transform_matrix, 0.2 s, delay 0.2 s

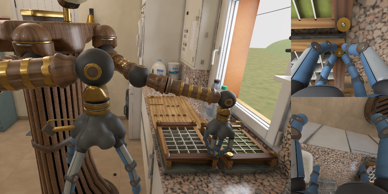R 615 -469 323, 0 0 -100, 0 100 0, 195, tips 0 -110 179, 109 0 179, 0 109 179, -109 0 179. L 866 103 114, 0 0 -100, 97 -25 0, 24, tips 0 21 180, 22 -1 180, -1 -23 180, -23 0 180. Base. Camera 895 -788 697, -41 84 -35, 89 45 4
right matrix: -1.000 0.001 -0.001 0.615 0.001 1.000 0.001 -0.469 0.001 0.001 -1.000 0.323; gripper: 0.195; thumb: 0.000 -0.110 0.179; index: 0.109 0.000 0.179; middle: 0.000 0.109 0.179; ring: -0.109 0.000 0.179
left matrix: 0.248 0.969 -0.003 0.866 0.969 -0.248 0.001 0.103 0.000 -0.003 -1.000 0.114; gripper: 0.024; thumb: 0.000 0.021 0.180; index: 0.022 -0.001 0.180; middle: -0.001 -0.023 0.180; ring: -0.023 0.000 0.180
base: 0.000 0.000 0.000

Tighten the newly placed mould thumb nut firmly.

right matrix: -1.000 0.001 0.000 0.615 0.001 1.000 0.000 -0.469 0.000 0.000 -1.000 0.323
left matrix: 0.840 0.542 -0.004 0.866 0.542 -0.840 0.003 0.102 -0.001 -0.005 -1.000 0.113; gripper: 0.006; thumb: 0.000 -0.007 0.161; index: -0.015 0.000 0.153; middle: 0.000 0.016 0.153; ring: 0.016 0.000 0.152
